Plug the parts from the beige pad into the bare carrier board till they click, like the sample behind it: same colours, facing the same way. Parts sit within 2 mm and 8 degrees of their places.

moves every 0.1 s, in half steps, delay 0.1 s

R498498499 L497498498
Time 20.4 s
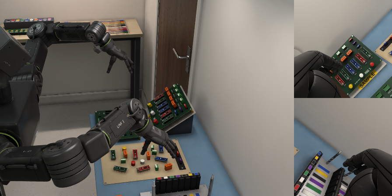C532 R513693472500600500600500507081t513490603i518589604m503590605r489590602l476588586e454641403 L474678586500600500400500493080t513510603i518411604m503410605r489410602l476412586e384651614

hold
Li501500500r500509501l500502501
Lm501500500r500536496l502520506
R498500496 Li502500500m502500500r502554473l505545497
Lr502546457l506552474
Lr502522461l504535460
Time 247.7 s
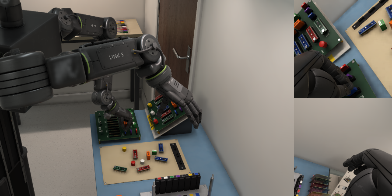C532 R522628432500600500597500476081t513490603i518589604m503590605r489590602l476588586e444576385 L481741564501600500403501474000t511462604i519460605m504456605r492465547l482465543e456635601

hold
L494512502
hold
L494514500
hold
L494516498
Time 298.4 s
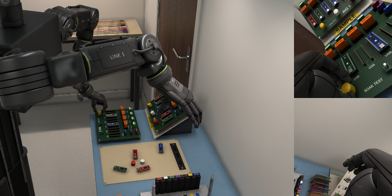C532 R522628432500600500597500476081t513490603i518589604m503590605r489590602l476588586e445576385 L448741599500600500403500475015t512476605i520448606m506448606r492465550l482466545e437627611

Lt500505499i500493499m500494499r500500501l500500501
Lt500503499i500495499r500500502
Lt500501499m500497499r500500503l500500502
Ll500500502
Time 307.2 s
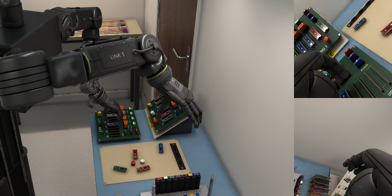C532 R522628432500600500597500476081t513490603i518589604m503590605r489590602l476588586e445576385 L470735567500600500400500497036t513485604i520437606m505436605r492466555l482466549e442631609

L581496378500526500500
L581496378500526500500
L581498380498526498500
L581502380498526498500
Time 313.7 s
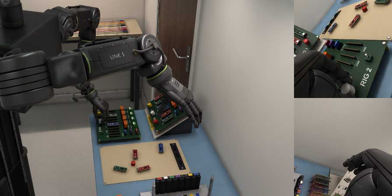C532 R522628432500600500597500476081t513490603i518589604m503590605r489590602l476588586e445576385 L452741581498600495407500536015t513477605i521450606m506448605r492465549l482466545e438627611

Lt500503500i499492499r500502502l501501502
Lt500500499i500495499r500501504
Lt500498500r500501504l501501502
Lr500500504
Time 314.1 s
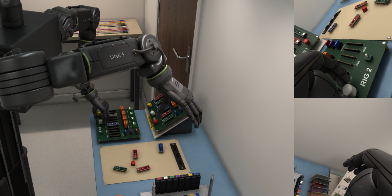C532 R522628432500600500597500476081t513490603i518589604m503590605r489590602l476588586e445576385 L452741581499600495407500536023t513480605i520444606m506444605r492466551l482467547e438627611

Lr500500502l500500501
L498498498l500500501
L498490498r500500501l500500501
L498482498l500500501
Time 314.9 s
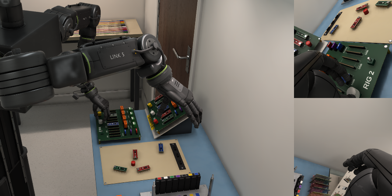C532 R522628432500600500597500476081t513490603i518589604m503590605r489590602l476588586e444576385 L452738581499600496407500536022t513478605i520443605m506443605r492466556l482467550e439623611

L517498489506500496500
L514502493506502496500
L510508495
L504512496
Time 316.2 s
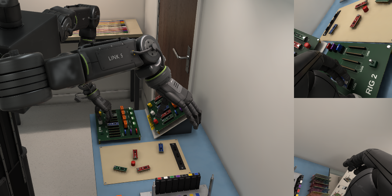C532 R522628431500600500597500476081t513490603i518589604m503590605r489590602l476588586e445576385 L455740580499600501407499536021t513477603i520443605m506443605r492466556l482467550e439625611

L502522504t499502502
hold
L504524504
L504526504t499502502
Lt499502502
hold
Lt499502502
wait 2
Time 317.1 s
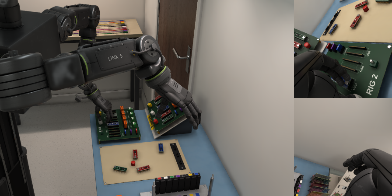C532 R521628431500600500597500476081t513490603i518589604m503590605r489590602l476588586e445576385 L455740580498600501407498536022t513478605i520443605m506443605r492466556l482467550e439625611

Lt498502502
hold
L502528506
hold
L502530506
L502530506t498501500
L502502506500500500500t498499500i500502500m500502500
Lt497498500
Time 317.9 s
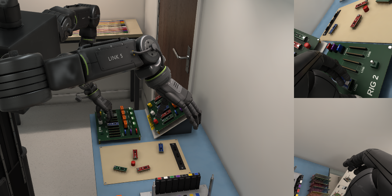C532 R521628431500600500597500476081t513490603i518589604m503590605r489590602l476588586e445576385 L455739580498600501407497536022t513478605i520444605m506444605r492466556l482467550e439625611

Lt497498500
Lt496498499
Lt495497499
L496504500t495500499i500497500m500497500
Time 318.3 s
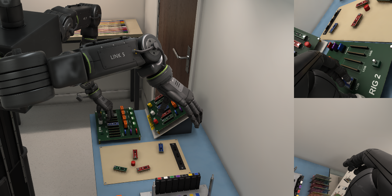C532 R522628432500600500597500476081t513490603i518589604m503590605r489590602l476588586e444576385 L456739580497600501407497536019t513477605i520445605m506445605r492466556l482467550e439624611

Lt497501499
hold
Lt498502499
L496502500
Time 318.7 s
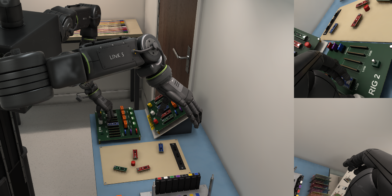C532 R522628432500600500597500476081t513490603i518589604m503590605r489590602l476588586e444576385 L456740580498600501407498536023t511478604i520442605m506442605r492466556l482467550e439624611

L494498502t499502500
L488498501498500498500
L480496505498500496500
L474498505t501500500
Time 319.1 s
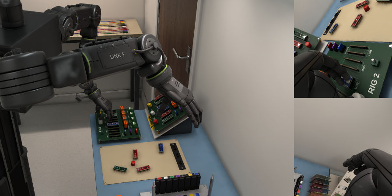C532 R522628432500600500597500476081t513490603i518589604m503590605r489590602l476588586e444576385 L455739581498600500407498536024t511479604i520442605m506442605r492466556l482467550e439624611

L474500505498500496500t502500500
L480506503498500496500
L486516501
L492522500
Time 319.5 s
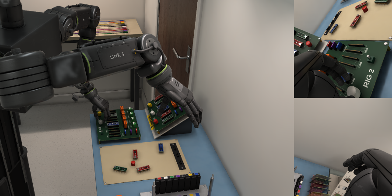C532 R522628432500600500597500476081t513490603i518589604m503590605r489590602l476588586e444576385 L452740581501600499407501536024t512479604i520442605m506442605r492466556l482467550e438626611

L496520500
L498514500
hold
hold
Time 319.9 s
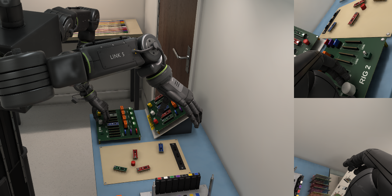C532 R522628432500600500597500476081t513490603i518589604m503590605r489590602l476588586e444576385 L451743582501600499407501536024t512479604i520442605m506442605r492466556l482467550e437628610

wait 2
L498496498t500496500i500505500m500505500
L498496498502500500500
L498496498t500496500i500506500m500505500
Lt500496500i499506500m500505500
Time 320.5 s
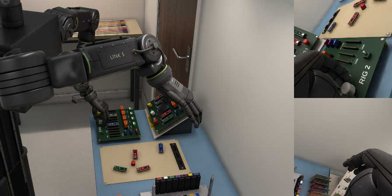C532 R522628432500600500597500476081t513490603i518589604m503590605r489590602l476588586e444576385 L451743582501600500407501536017t512476604i520446605m506446605r492466556l482467550e437628610

L498496498i500506500m500505500
L498494498t500501500i500506500m500505500
L498492498t500498499i500502499m499501499
L498490498t501496499m499501499r500500498l500499499
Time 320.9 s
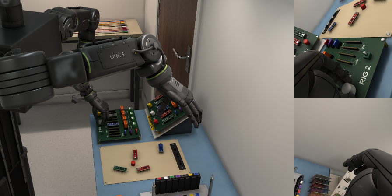C532 R522628432500600500597500476081t513490603i518589604m503590605r489590602l476588586e444576385 L452742581501600500407501536013t512476605i521451606m506450606r492466556l482467550e438628610

Lt501495499l501499498
Lt501495499i499502499m500502499r500500497
hold
Ll500500499
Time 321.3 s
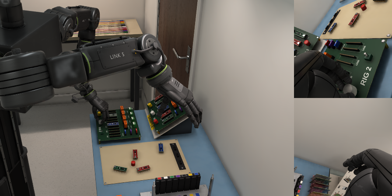C532 R522628432500600500597500476081t513490603i518589604m503590605r489590602l476588586e444576385 L451741581501600500407501536012t513475604i520450605m505450605r492466554l482467548e438627610

hold
Lt500496499r500499499
L502488494t500498500i500501500m500501500
L509468484500502500500t500499500i500499500m500499500r500500501
L526458461500508500500t500501500r500501501
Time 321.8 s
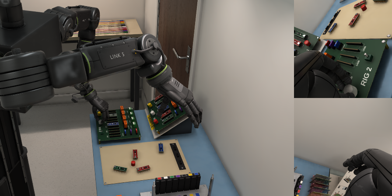C532 R522628432500600500597500476081t513490603i518589604m503590605r489590602l476588586e444576385 L452740581501600500407501536012t513475604i520451605m505450605r492465552l482467547e438626611

L548462433500518500500t500502500i500497500m500497500l500500501
L565474407500528500500t500508500i500490500m500491500r500500501
L578484388500534500500t500513500i500485500m500486500r500500502
L583490380500538500500t500510500l500500501
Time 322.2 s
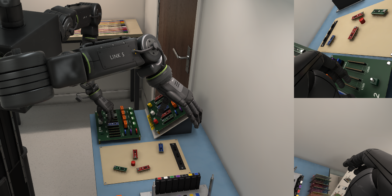C532 R522628432500600500597500476081t513490603i518589604m503590605r489590602l476588586e445576385 L461735568500600501412500548026t513481604i520442605m505442605r492466554l482467548e440624611

L587494377500538500500l500500501
L587496377498540500500m500497500r500500501l500500501
L587496375498540500500l500500501
L587494373498540500500
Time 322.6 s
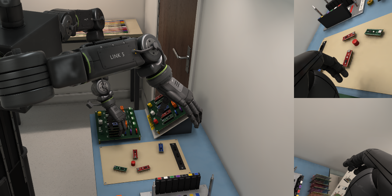C532 R522628432500600500597500476081t513490603i518589604m503590605r489590602l476588586e445576385 L474735552500600501422500563039t512487604i520435605m505435605r492466555l482467549e443629609

L589494373498540498500e583548448
L589496375500540498500l501501501
L589500375500540498500
L587508383500538500500
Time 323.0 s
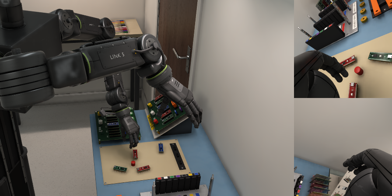C532 R522628432500600500597500476081t513490603i518589604m503590605r489590602l476588586e444576385 L490735529500600500440500580040t512487604i520435605m505435605r492466555l482467550e458639598

L578520392500538500500
L563530415500536498500
L543540442500532498500
L526536467500524498500
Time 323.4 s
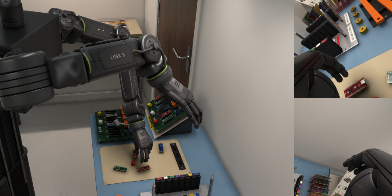C532 R522628432500600500597500476081t513490603i518589604m503590605r489590602l476588586e444576385 L501740514500600500457500590040t512487604i520434605m505435605r492466556l482468550e474642584

L511524485
hold
hold
L498500500500502500500
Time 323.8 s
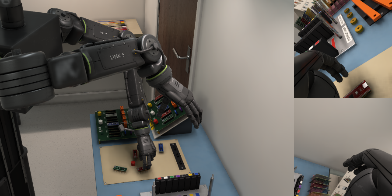C532 R522628432500600500597500476081t513490603i518589604m503590605r489590602l476588586e444576385 L502743512501600500463501593040t512487604i520434605m505435605r492466556l482468550e477643579

hold
hold
L498498500
hold
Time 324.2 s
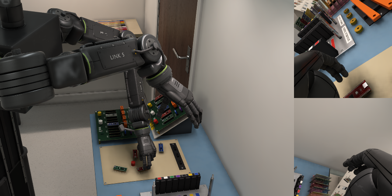C532 R522628432500600500597500476081t513490603i518589604m503590605r489590602l476588586e444576385 L503743512500600499464501593040t512487604i520434605m505435605r492466556l482468550e478643579

L498500500t500497500i500503500m500503500
L498514500t500495500i500505500m500505500
L498530502t500495500i500505500
L498536502t500495500i500505500m500505500
L498534500t500496500i500505500m500505500
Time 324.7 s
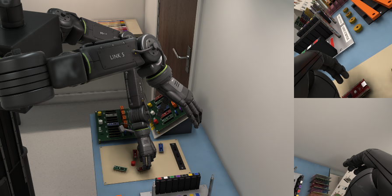C532 R522628432500600500597500476081t513490603i518589604m503590605r489590602l476588586e444576385 L503746512500600500464500593031t513483604i520439605m505439605r492466556l482468550e477645577

L498524500t500496500i500505500m500505500
L496516500t500496500i500505500m500505500
L498508500t500496500i500505500m500505500
Lt500496500i500505500m500505500
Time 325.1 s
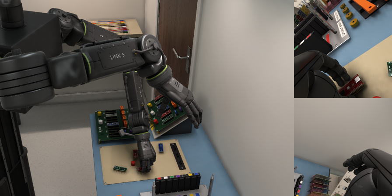C532 R522628432500600500597500476081t513490603i518589604m503590605r489590602l476588586e444576385 L503750512500600500464500593021t513478605i520445605m505445605r492466556l482468550e476648576

Lt500501500i500505500m500505500
Lt500496499i499502499m500501499
Lt501493498i499502499m500501499r500500498l500500498
hold
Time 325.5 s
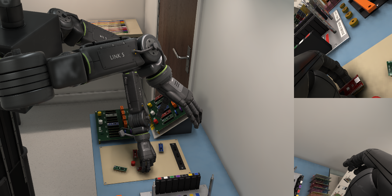C532 R522628432500600500597500476081t513490603i518589604m503590605r489590602l476588586e444576385 L503750512500600500464501593018t512479605i520448606m505448606r492466556l482468550e476648576

Lt501491498i500503499m500503499r500500497
L498494498t500493499m500504499l500500498
L496476498r500500498
L496454504r500500498l501500498
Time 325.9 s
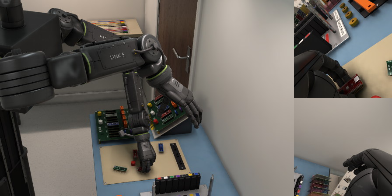C532 R522628432500600500597500476081t513490603i518589604m503590605r489590602l476588586e444576385 L503750512500600500464500593017t513477604i520447605m505447605r492466553l482467548e477647576

L487430523502500498500
L475418549502502498500
L459426582502506498500
L448446609500508496500r500499499l500499499
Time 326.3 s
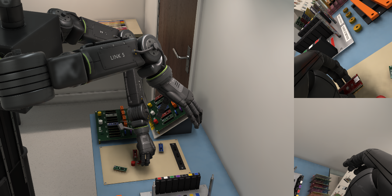C532 R522628432500600500597500476081t513490603i518589604m503590605r489590602l476588586e444576385 L501740517501600501464500593017t512477605i520447605m506447605r492467551l483468546e475638586

L439468627500508496500
L435484635502508496500
L432494639502508496500
L432498639502508496500
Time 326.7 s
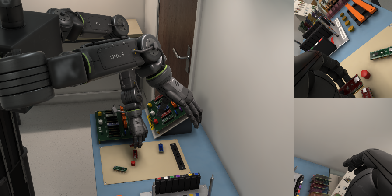C532 R522628432500600500597500476081t513490603i518589604m503590605r489590602l476588586e444576385 L493734534504600501468500595017t512477605i520447605m506447605r492466550l483467545e467631596

L432500639502508496500
L434500639502508496500
L432500639502508496500
L434500641502508496500
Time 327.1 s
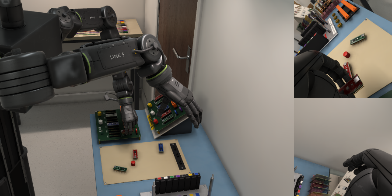C532 R522628432500600500597500476081t513490603i518589604m503590605r489590602l476588586e444576385 L482734559506600502472500596017t512477605i520447605m506447605r492466550l483467545e451624607

L434500639502508494500
L434500639502508494500
L434500639502508494500
L434502637502508496500
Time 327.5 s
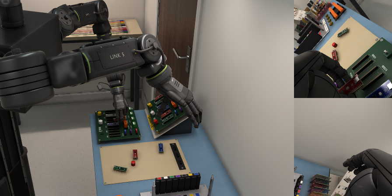C532 R522628432500600500597500476081t513490603i518589604m503590605r489590602l476588586e444576385 L471734582509600502477500597017t512477605i520447605m506447605r492466550l483467545e445619610

L439510627502508496500
L446520613502506496500
L462534580
L477542547
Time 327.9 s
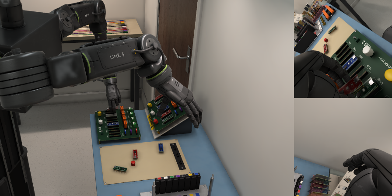C532 R522628432500600500597500476081t513490603i518589604m503590605r489590602l476588586e444576385 L462736602512599502481500598017t512477605i520447605m506447605r492466550l483467545e445623610

L489534521
Lt502493498r499499499l500499500
hold
hold
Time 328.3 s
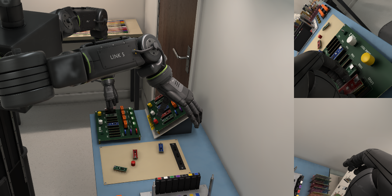C532 R522628432500600500597500476081t513490603i518589604m503590605r489590602l476588586e444576385 L461742606512599502481500598017t513477605i520447605m506447605r492465550l482466545e446628608

hold
hold
L500500500498504498500
L500502500496506496500
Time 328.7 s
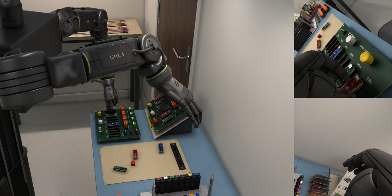C532 R522628432500600500597500476081t513490603i518589604m503590605r489590602l476588586e444576385 L461742606512599502481500598017t514477604i520447605m506447605r491465550l482466545e446628608

L500504500496506496500t499493499
L498506500
L498506500
L498506500
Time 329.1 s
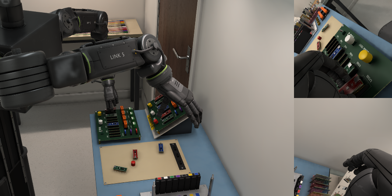C532 R522628432500600500597500476081t513490603i518589604m503590605r489590602l476588586e444576385 L461743606514599500484502599017t513477605i520447605m506447605r491465550l482466545e446630607

L498502500
hold
hold
hold
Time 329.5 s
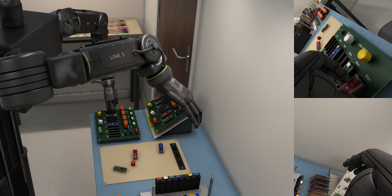C532 R522628432500600500597500476081t513490603i518589604m503590605r489590602l476588586e444576385 L461743606514599500484502599017t512477605i520447605m506447605r491465550l482466545e446631607

Lt501497499i500502500m500502499
Lt500501500i500501500m500501500
Li500499500m500499500
Lt500502500i500498500m500498500
Lt500502500i500497500m500497500
Lt500503500i500497500m500497500
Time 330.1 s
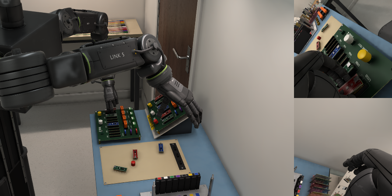C532 R522628432500600500597500476081t513490603i518589604m503590605r489590602l476588586e444576385 L461743607514599500484502599020t513479605i521445606m506445606r491465550l482466545e446631607

Lt500503500i500497500m500496500
Lt500502500i500497500r500500502l500500501
Lt500501500r500500503
Lt500499500r500499503
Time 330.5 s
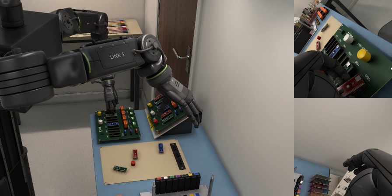C532 R522628432500600500597500476081t513490603i518589604m503590605r489590602l476588586e444576385 L461743607514599500484502599027t512481605i521442606m506441606r491465550l482465546e446631607

Li499500500r500500502l501502503
Lr500500502
L498494498
L498488498l500500502
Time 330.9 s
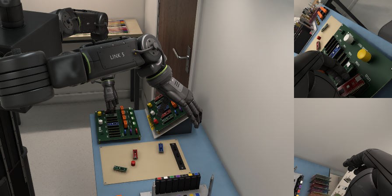C532 R522628432500600500597500476081t513490603i518589604m503590605r489590602l476588586e444576385 L461743607514599500484502599026t513480605i520441606m506441606r491465554l482467548e446631607

L498478498500494500500r500501501
L498472500500480502500
L498472498498450504500
L498476498498412506500r500501501
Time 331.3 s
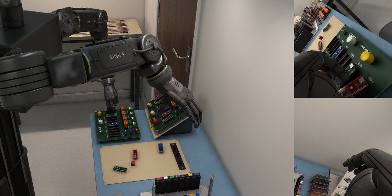C532 R522628432500600500597500476081t513490603i518589604m503590605r489590602l476588586e444576385 L461740607513599501478502598026t513480605i520441606m506441606r492466555l482467550e445626609

L498484498496380508500
L498490500493360510500
L498494502491354512500
L498498504489352509500
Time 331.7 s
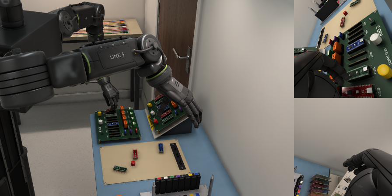C532 R522628432500600500597500476081t513490603i518589604m503590605r489590602l476588586e444576385 L461738606508600505431502572026t513480605i520441606m506441606r492467556l482467550e442622610

L496500504490364507500
L494500504490382503500
L492500502494412502500
L494500500496448502500
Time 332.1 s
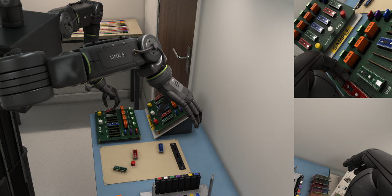C532 R522628432500600500597500476081t513490603i518589604m503590605r489590602l476588586e444576385 L461738607501600501400501497026t513480605i520441606m506441606r492467556l482467550e441621611

L494500500
L498498500500492500500
hold
hold
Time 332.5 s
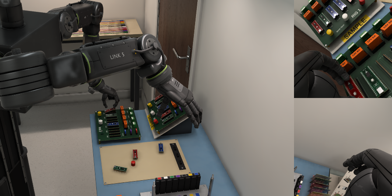C532 R522628432500600500597500476081t513490603i518589604m503590605r489590602l476588586e444576385 L461738607500600500402500481026t513480605i520441606m506441606r492467556l482467550e441621611

hold
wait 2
L496504498t500494500i500506500m500506500
L496510496
L496514496i500506500m500506500
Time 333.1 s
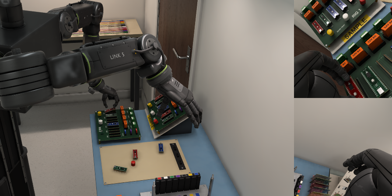C532 R522628432500600500597500476081t513490603i518589604m503590605r489590602l476588586e444576385 L461738607500600500402500481019t513477605i520445606m506445606r492467556l482467550e442622611

L498514498t500494499i500504499m499504499
L498512500t501485496i499508498m499507497r500500498l500500498
L498510500t500499500i501500500m500501500r500499500l501500500
L498510498i500498501m500499501l500500501
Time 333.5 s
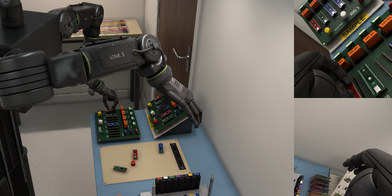C532 R522628432500600500597500476081t513490603i518589604m503590605r489590602l476588586e444576385 L461741607500600500402500481002t513466603i519452604m505451604r492466555l482467549e442624610

L498510498i501496501r500500501l500500501
L498512500t500505501
L498514500t500504500i500497500m500498500
R498500500 L498516502t500505501m500497501
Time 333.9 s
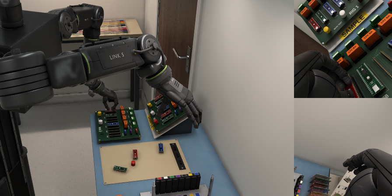C532 R522628432500600500597500476081t513490603i518589604m503590605r489590602l476588586e445576385 L461742607500600500402501481008t513471604i520450605m505450605r492466556l482467550e442625610

L498518502
L498520502t499505501i501496501m501496501
L498522504t499506502i501496502m501495502e508522492
Li501495502e510518493
